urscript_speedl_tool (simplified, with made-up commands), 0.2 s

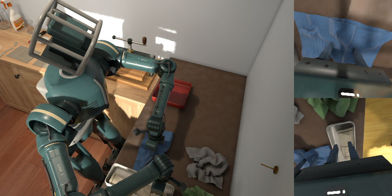R 56 920 325, -1 100 0, -31 0 -95, 31. L 43 994 547, 2 100 1, 35 -1 94, 62. Base. Camera 1017, 0 75 66, 100 -1 0

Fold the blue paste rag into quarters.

right: speedl(in_tool([0.000, 0.000, 0.000, 0.00, 0.00, 0.00]), a=5)
right: rq_move(183)
left: speedl(in_tool([0.000, 0.000, 0.034, 0.00, 0.00, 0.00]), a=5)
left: rq_move(112)
set_base([0.000, 0.000, 0.00])
